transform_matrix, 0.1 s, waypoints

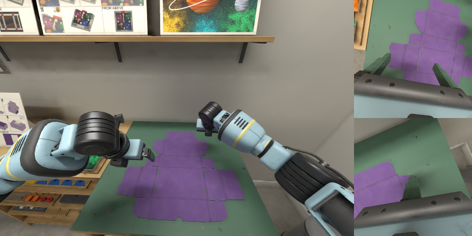R 701 -143 84, 43 -15 -89, -19 -98 8, 0. L 471 159 165, 43 -8 -90, -5 -100 6, 110. Base. Head 2 34. Camera 199 3 519, 83 3 -56, 4 -100 0
right matrix: 0.883 -0.191 0.429 0.701 -0.137 -0.979 -0.153 -0.143 0.449 0.077 -0.890 0.084; gripper: 0.000
left matrix: 0.904 -0.049 0.425 0.471 -0.017 -0.997 -0.079 0.159 0.428 0.064 -0.902 0.165; gripper: 0.110
base: 0.000 0.000 0.000
head: 0.039 0.589

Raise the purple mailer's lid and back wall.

right matrix: 0.875 -0.195 0.442 0.702 -0.140 -0.978 -0.154 -0.145 0.463 0.072 -0.884 0.067
left matrix: 0.900 -0.047 0.434 0.471 -0.013 -0.997 -0.080 0.159 0.436 0.067 -0.897 0.148
head: 0.026 0.590
